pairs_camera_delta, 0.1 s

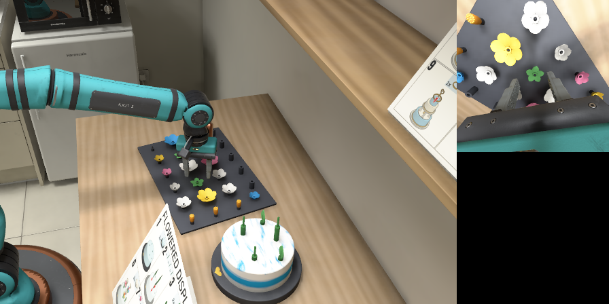R -91 62 1422, -1 79 61, -99 -8 8, 54. Camera 982, 1 -79 -61

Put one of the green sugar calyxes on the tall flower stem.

position x=-5 y=+7 z=+14 rotation rx=+0.1 ry=+0.0 rz=+0.0
